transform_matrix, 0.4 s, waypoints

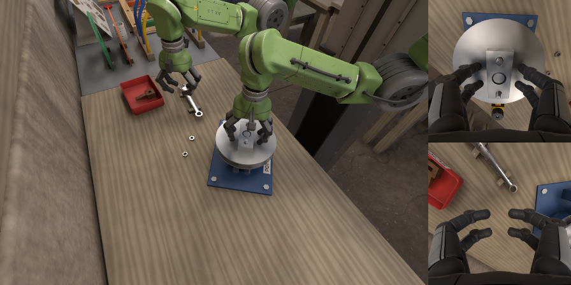R 459 -217 952, 0 0 -100, -70 71 0, 27, tips 18 -21 131, 18 21 130, -18 21 130, -18 -21 131. L 363 30 931, 1 0 -100, 78 -62 0, 62, tips 18 39 146, 18 -39 147, -18 -39 146, -18 38 146. Base. Camera 635 324 1416, -29 -52 -80, -87 49 0
right matrix: -0.710 -0.705 0.001 0.459 -0.705 0.710 0.001 -0.217 -0.001 0.000 -1.000 0.952; gripper: 0.027; thumb: 0.018 -0.021 0.131; index: 0.018 0.021 0.130; middle: -0.018 0.021 0.130; ring: -0.018 -0.021 0.131
left matrix: 0.624 0.781 0.008 0.363 0.781 -0.624 0.004 0.030 0.008 0.003 -1.000 0.931; gripper: 0.062; thumb: 0.018 0.039 0.146; index: 0.018 -0.039 0.147; middle: -0.018 -0.039 0.146; ring: -0.018 0.038 0.146
base: 0.000 0.000 0.000

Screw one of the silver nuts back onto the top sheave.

right matrix: -0.605 -0.796 -0.001 0.459 -0.796 0.605 0.002 -0.212 -0.001 0.002 -1.000 0.948; index: 0.018 0.022 0.131; middle: -0.018 0.022 0.131; ring: -0.018 -0.022 0.131
left matrix: 0.624 0.781 0.008 0.365 0.781 -0.625 0.005 0.034 0.008 0.003 -1.000 0.956; gripper: 0.064; thumb: 0.018 0.041 0.146; index: 0.018 -0.041 0.147; middle: -0.018 -0.041 0.146; ring: -0.018 0.041 0.146
